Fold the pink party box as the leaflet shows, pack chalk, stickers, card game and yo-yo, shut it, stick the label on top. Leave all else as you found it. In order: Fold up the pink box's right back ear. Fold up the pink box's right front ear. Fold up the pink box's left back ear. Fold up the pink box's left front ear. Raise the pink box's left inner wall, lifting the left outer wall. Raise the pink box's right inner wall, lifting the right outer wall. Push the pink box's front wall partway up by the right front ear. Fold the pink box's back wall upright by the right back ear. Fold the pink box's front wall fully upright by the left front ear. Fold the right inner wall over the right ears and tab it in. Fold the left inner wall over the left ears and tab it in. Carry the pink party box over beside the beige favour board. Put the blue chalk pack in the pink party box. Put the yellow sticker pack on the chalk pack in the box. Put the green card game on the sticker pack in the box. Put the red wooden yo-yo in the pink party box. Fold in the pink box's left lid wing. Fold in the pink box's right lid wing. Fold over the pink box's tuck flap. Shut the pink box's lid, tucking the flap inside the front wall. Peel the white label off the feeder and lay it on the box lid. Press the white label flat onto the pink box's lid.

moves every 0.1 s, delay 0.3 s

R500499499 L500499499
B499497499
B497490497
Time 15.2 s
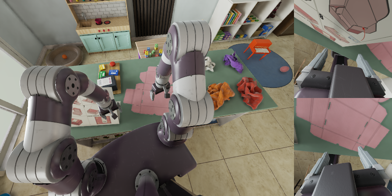C561 R520664345500600499589500546094e523544313 L444677319500600500589500546094e444556290 E473560

B494479494
B490469491
B487460488
B484452486
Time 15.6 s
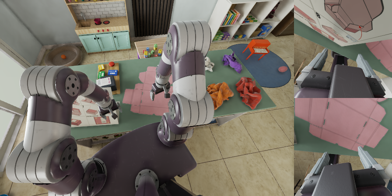C561 R521664345501600499589500546094e524544314 L445677319501600500589499546094e444556290 E473560

B482446484
B480441482
B480438481
B479436481
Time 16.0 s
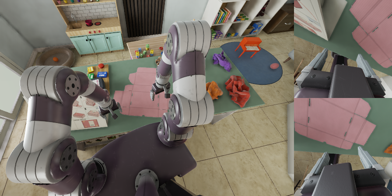C561 R520664345500600499589500545094e521544313 L444677319500600500589500546094e441556289 E473560

B479437482
B480439482
B481443483
B483448484
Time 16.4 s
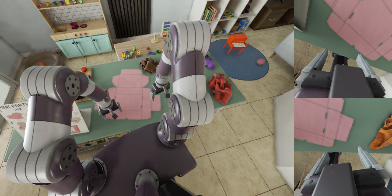C561 R520664345500600499589500546094e519544313 L444677319500600500589500546094e440556289 E473560

B485454486
B488463489
B491472492
B494482495
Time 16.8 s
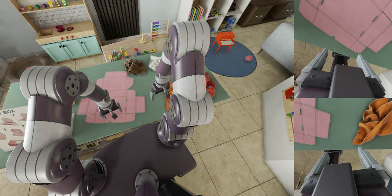C561 R520664345500600499589500546094e520544313 L443677319500600500589500546094e440556289 E473560

B498492497
hold
L498500499
hold
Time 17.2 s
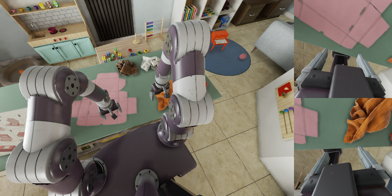C561 R519664345500600499589500546094e521544313 L443677319500600500589500546094e442556289 E473560

hold
hold
hold
hold
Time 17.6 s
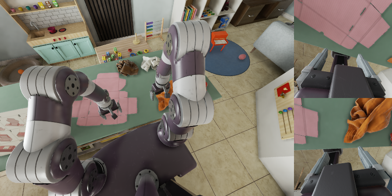C561 R520664345500600499589500546094e524544313 L444677319500600500589500546094e444556290 E473560

hold
E507500
E530502
E561503
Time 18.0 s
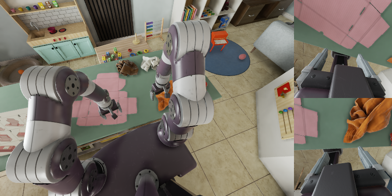C561 R520664345500600499589500546094e523544313 L444677319500600500589500546094e444556290 E473560

E589505
E600505
E589505
E559503
